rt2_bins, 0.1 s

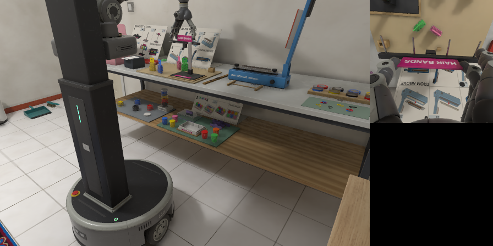R 752 54 1014, 1 0 -100, 7 100 0, 124, tips 0 -77 176, 30 95 176, 0 70 178, -30 102 174. Base. Camera -726 -960 1211, 74 51 -43, 56 -83 -2

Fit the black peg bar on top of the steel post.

0 113 114 139 128 129 128 72 128 128 128 128 128 128 128 128 128 128 128 128 128 128 128
